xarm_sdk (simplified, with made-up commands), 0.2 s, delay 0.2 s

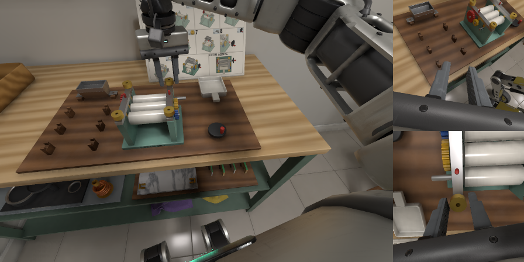R 503 -76 932, 0 0 -100, 3 100 0, 31. L 358 328 1040, 44 -63 -64, -82 -57 0, 26. Base. Head -19 50. Camera 113 -25 1166, 61 -21 -77, -32 -95 0
right.set_servo_cartesian([503.3, -75.7, 931.6, 179.9, -0.1, 178.6])
right.set_gripper_position(240)
left.set_servo_cartesian([357.8, 328.5, 1039.7, 179.6, -50.1, -54.8])
left.set_gripper_position(203)
base.move(0.0, 0.0, 0.0)
head.move(-18.9, 50.0)

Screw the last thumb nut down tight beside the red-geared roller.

right.set_servo_cartesian([503.4, -76.2, 931.4, 180.4, 0.1, 131.7])
right.set_gripper_position(0)
head.move(-18.7, 50.0)
